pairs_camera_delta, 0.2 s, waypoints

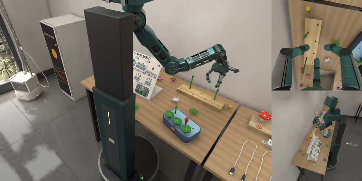R 519 -52 1152, -3 80 60, -90 25 -37, 49, tips 0 -33 152, 28 16 152, -28 16 152. Base. Camera 845, 1 -80 -61

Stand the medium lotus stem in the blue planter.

position x=+35 y=-7 z=+17 rotation rx=+0.0 ry=-0.1 rz=-0.7 grip=-1 thumb thumb_x=+0 thumb_y=+0 thumb_z=+0 index index_x=+0 index_y=+1 index_z=+0 middle middle_x=+1 middle_y=+0 middle_z=+0 | base forward=+0 left=+0 turn_left=+0.0
